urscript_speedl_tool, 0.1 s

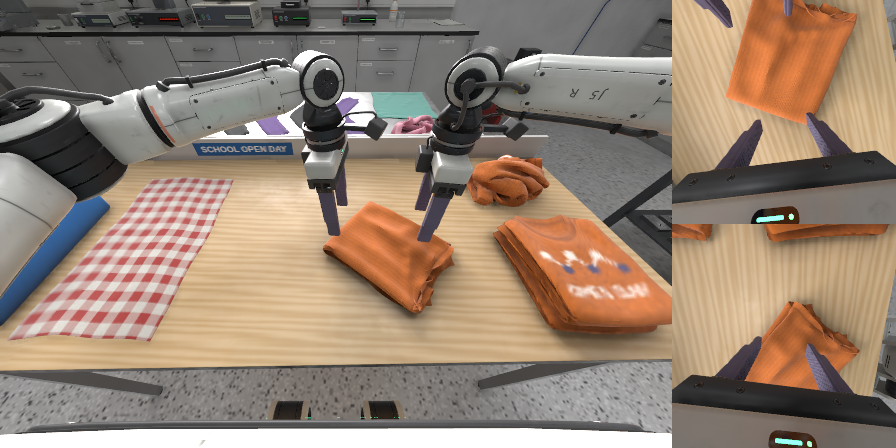R 185 352 321, 2 100 -5, -19 -4 -98, 83. L 5 358 341, 12 99 -5, -20 -2 -98, 82. Base. Head 0 49. Camera 426, 0 75 66, 100 0 0

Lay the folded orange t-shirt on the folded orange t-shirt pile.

speedl(in_tool([-0.009, -0.080, -0.013, -0.03, 0.03, -0.66]), a=5) # right
rq_move(96) # right
speedl(in_tool([-0.030, 0.026, -0.009, 0.04, 0.03, -0.68]), a=5) # left
rq_move(103) # left
set_base([0.000, 0.000, 0.00])
set_head([0.00, 0.00])
